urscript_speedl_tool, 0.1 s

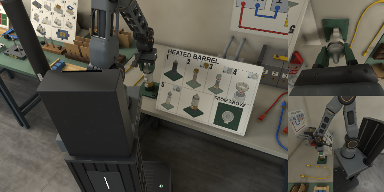R -60 802 1045, 1 100 1, -95 0 31, 43. Base. Camera 1769, -7 69 72, 100 10 0

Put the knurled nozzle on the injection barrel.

speedl(in_tool([0.000, 0.000, 0.000, 0.00, 0.00, 0.00]), a=5)
rq_move(107)
set_base([0.000, 0.000, 0.00])
